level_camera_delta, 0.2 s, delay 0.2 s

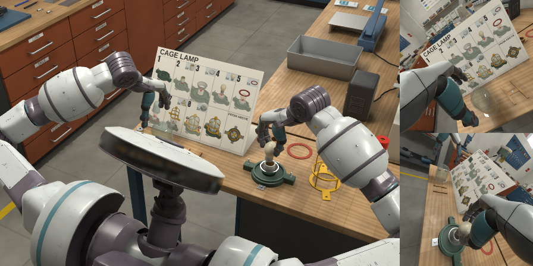R 220 897 1118, 0 100 0, -47 0 88, 35, tips 21 31 153, 33 86 154, 9 87 154. L -160 876 1278, 1 100 1, -46 1 -89, 103, tips 21 4 154, 34 -119 155, 9 -119 154. Base. Camera 1021, 0 60 80, 100 1 0

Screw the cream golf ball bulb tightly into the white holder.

R502505498500500500485t501516497i499493498m500491498 L500500500t500500500i500500500m500500500 B500500500
